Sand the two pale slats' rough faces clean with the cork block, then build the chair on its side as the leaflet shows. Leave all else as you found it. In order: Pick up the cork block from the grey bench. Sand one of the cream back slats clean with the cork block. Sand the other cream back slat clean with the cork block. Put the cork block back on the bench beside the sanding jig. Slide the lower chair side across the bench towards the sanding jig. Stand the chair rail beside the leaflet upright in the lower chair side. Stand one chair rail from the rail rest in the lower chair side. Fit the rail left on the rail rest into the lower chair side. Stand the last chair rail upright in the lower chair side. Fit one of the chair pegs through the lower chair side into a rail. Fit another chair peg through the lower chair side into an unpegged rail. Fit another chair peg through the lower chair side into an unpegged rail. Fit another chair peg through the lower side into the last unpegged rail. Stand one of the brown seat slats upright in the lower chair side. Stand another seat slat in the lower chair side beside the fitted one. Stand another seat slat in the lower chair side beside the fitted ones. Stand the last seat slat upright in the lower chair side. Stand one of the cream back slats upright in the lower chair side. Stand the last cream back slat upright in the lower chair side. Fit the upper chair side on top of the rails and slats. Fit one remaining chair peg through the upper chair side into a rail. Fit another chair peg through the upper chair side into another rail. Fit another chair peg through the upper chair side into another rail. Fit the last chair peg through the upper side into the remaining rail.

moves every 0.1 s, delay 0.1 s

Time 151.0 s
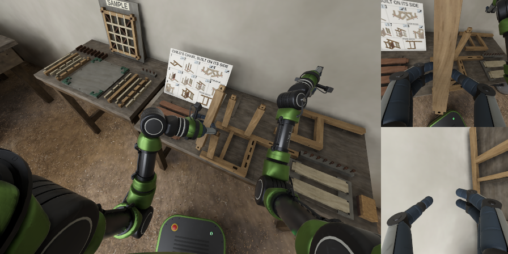C556 R639620393573544553481587454044t500469645i512530646m488529646e573646275 L518627340555559559577490438028t500519644i512474646m488474646e454658258 E508555

L502498496501500500500 B446476501
B449477502
B457480502
B468486501
B481492500
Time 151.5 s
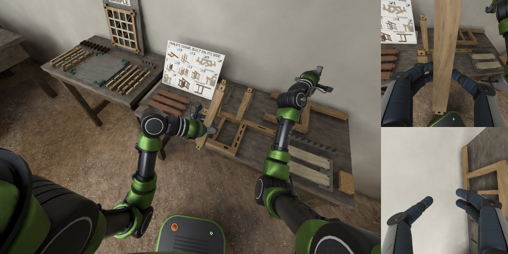C555 R639619395573544553481587455044t500469645i512530646m488529646e571646282 L518626343555558560577491437028t500519644i512474646m488475646e452658265 E508555

hold
hold
hold
hold
hold
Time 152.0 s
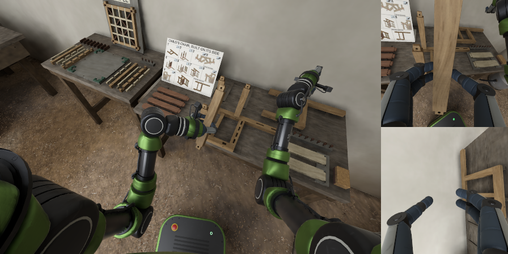C556 R639620394573544553481587454044t500469645i512530646m488529646e572646281 L518627342555559559577490437028t500519644i512474646m488475646e453658263 E508555

hold
hold
hold
hold
L506515505505500495500
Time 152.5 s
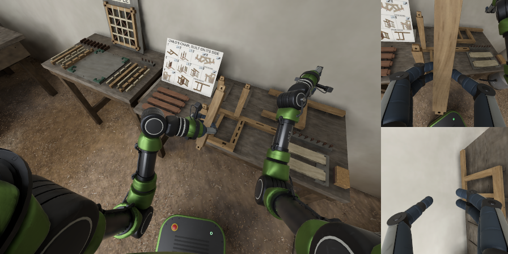C555 R639620394573544553481587454044t500469645i512530646m488529646e571646282 L518626342555559559577491437028t500519644i512474646m488475646e453658264 E508555

L513530510511499490500
L518543513515498487500
L520545514517497486500
L523546515518495487500
L527546516519494488500t500476489i500523491
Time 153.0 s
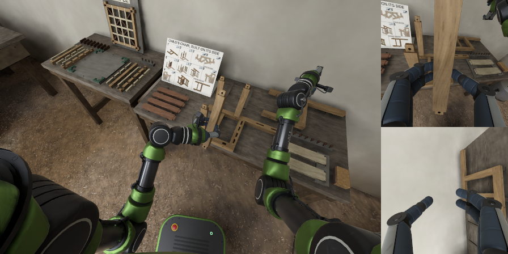C555 R639620394573544553481587454044t500469645i512530646m488529646e571646282 L525639347561540568577490437028t500519644i512474646m488475646e447659248 E508555

L531546515519493490500
L534545514519491492500
L536542514518489493500
L537539515517487495500
L535537514515487497500
